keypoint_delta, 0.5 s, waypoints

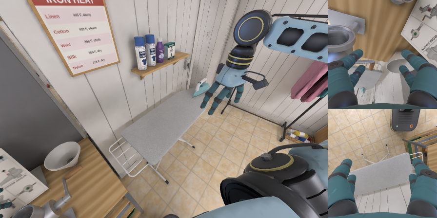R 205 257 321, 0 100 0, -88 0 -47, 112, tips 19 -66 131, 19 66 131, -19 66 131, -19 -66 131. L -592 521 75, 22 92 32, -88 5 47, 73, tips 18 44 131, 19 -45 131, -19 -45 131, -19 45 131. Base. Camera 749, 0 67 74, 100 0 0

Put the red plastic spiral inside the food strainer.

R500500501 L493501492499492516501501500t500500500i500500500m500500500r500500500 B500500500
